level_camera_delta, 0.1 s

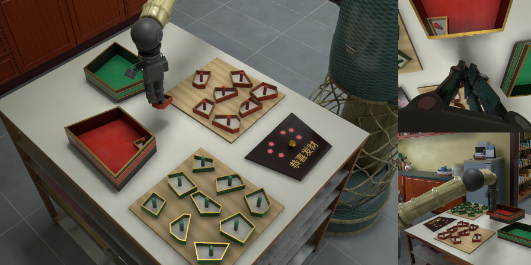R -142 907 980, 2 100 1, -37 0 93, 11. Base. Camera 1049, 0 74 67, 100 0 0

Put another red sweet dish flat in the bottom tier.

R466501468500519502489 B500500500
